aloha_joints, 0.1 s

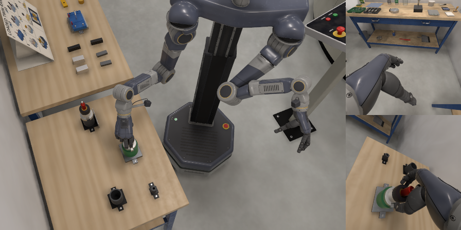R joints 66 16 -32 99 32 -84 -38, 438 -381 975, 0 -1 -100, 99 17 0, 54, tips 15 12 124, 24 81 125, 6 81 125, -10 41 65, -21 40 59. L joints -43 51 75 134 -29 -99 5, 425 287 1153, 40 -38 -83, -56 -82 11, 96, tips 15 12 123, 21 -106 124, 4 -106 125, -13 -107 122, -28 -104 102. Torso joints 724. Base. Camera 1043 -180 2366, -48 -1 -88, -13 99 6
[-0.746, 0.887, 1.316, 2.335, -0.506, -1.732, 0.094, 1.00, 0.015, 0.012, 0.123, 0.021, -0.106, 0.124, 0.004, -0.106, 0.125, -0.013, -0.107, 0.122, -0.028, -0.104, 0.102, 1.153, 0.272, -0.554, 1.736, 0.561, -1.461, -0.670, 0.57, 0.015, 0.012, 0.124, 0.024, 0.081, 0.125, 0.006, 0.081, 0.125, -0.010, 0.041, 0.065, -0.021, 0.040, 0.059, 0.724, 0.000, 0.000, 0.000]

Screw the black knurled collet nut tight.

[-0.745, 0.888, 1.314, 2.336, -0.507, -1.733, 0.093, 1.00, 0.015, 0.012, 0.123, 0.021, -0.106, 0.124, 0.004, -0.106, 0.125, -0.013, -0.107, 0.122, -0.028, -0.104, 0.102, 1.185, 0.434, -0.597, 1.557, 0.831, -1.602, -1.035, 0.57, 0.015, 0.012, 0.124, 0.024, 0.081, 0.125, 0.006, 0.081, 0.125, -0.010, 0.041, 0.065, -0.021, 0.040, 0.059, 0.723, 0.000, 0.000, 0.000]
